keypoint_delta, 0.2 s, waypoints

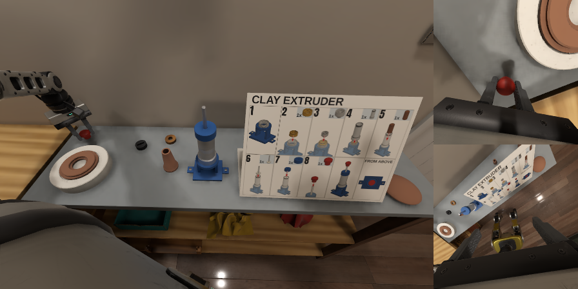R 222 -33 211, 0 100 0, 91 0 -41, 110. L -503 475 471, 0 100 0, -66 0 -75, 34. Base. Head 24 49. Camera 505, 0 75 66, 100 0 0

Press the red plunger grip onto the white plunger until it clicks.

R500500500 L571485496505499507493499491 B500500500 E499497
